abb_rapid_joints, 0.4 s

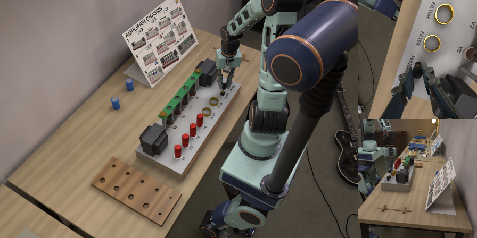R joints 64 23 20 125 -14 34 -160, 294 -275 958, -1 0 -100, 80 60 0, 21. Torso joints 415. Base. Camera -76 718 2040, 32 -52 -79, -85 -52 0
MoveAbsJ [63.7,22.6,20.1,125.4,-13.8,34.4,-160.2], vmax, fine, tool0;
g_MoveTo 20.5;
Set_torso [415.5];
Set_base [0.0,0.0,0.0];

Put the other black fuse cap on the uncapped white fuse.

MoveAbsJ [63.3,23.4,19.8,124.9,-14.2,34.2,-159.8], vmax, fine, tool0;
g_MoveTo 9.8;
Set_base [0.0,-0.1,0.0];
